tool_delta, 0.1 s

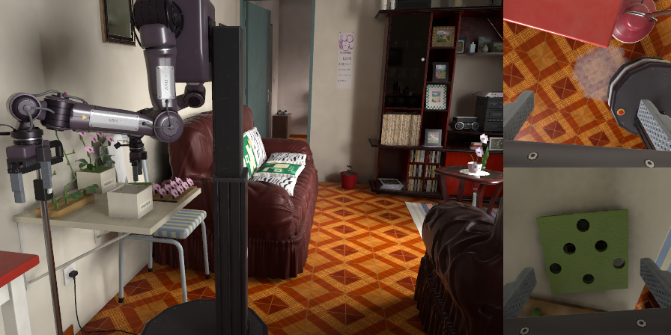R -534 471 1819, 0 100 0, -11 0 99, 110. L -543 288 957, 0 100 0, 4 0 100, 110. Base. Camera 542, 0 23 97, 100 0 0

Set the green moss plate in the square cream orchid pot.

R501499521500500500500 L500500500500500500500 B500500500
